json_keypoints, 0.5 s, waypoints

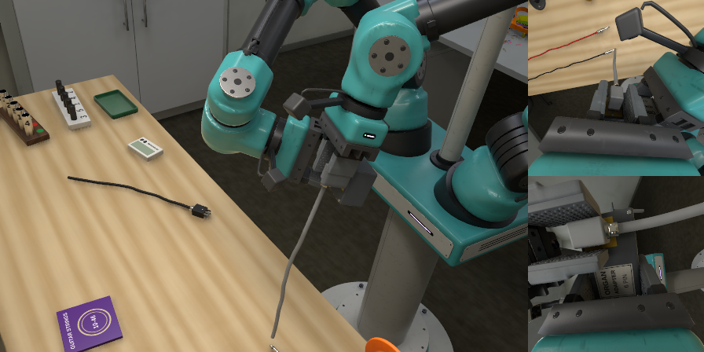R 488 198 356, -75 62 -22, 30 2 -95, 60. L 537 238 384, 29 2 -96, -24 -97 -9, 27. Camera 922 701 836, -40 -68 -62, -89 46 7
{"right": {"points": [578.6, 124.1, 382.6, 476.3, 197.4, 393.8, 500.4, 199.3, 317.7]}, "left": {"points": [502.7, 235.5, 499.3, 531.9, 214.9, 382.3, 543.0, 260.5, 386.6]}}

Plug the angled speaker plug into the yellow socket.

{"right": {"points": [578.6, 123.9, 383.0, 477.8, 197.5, 389.7, 499.0, 199.3, 323.1]}, "left": {"points": [498.7, 234.9, 515.8, 526.8, 210.8, 398.5, 539.7, 263.2, 403.4]}}
